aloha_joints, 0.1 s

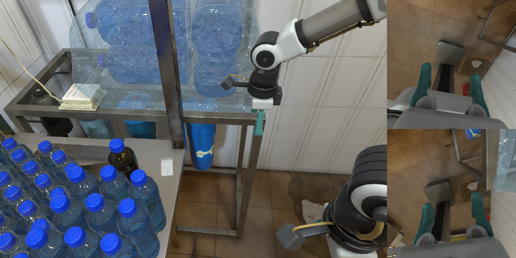R joints 20 16 3 111 -1 53 -17, 422 -294 154, 0 0 -100, 0 -100 0, 72. L joints -24 0 2 126 0 54 26, 338 40 183, 0 0 -100, 0 -100 0, 72. Torso joints 671. Camera 509 207 611, 12 -70 -70, -99 -11 -5
[-0.420, -0.001, 0.042, 2.193, 0.000, 0.951, 0.461, 1.00, 0.355, 0.286, 0.053, 1.938, -0.019, 0.920, -0.292, 1.00, 0.671]

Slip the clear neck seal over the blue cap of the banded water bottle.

[-0.419, 0.000, 0.042, 2.193, 0.000, 0.949, 0.461, 1.00, 0.351, 0.288, 0.056, 1.940, -0.015, 0.890, -0.284, 1.00, 0.671]
